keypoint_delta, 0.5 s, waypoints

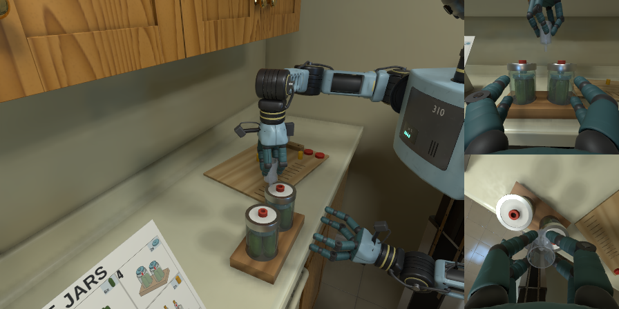R 90 375 643, 1 100 1, -11 -1 99, 10, tips 19 -13 129, 19 14 130, -19 12 129, -19 -12 129. L 215 507 560, -86 -17 48, 49 0 87, 96, tips 19 57 131, 19 -56 131, -19 -56 131, -19 56 131. Base. Camera 622, -1 46 89, 100 3 0

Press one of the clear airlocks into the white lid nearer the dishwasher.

R476515429497500509497500488t499516493i502473485m502477487r502525486 L500500499498500496503500504t500501500m500499500r500500500 B500500500
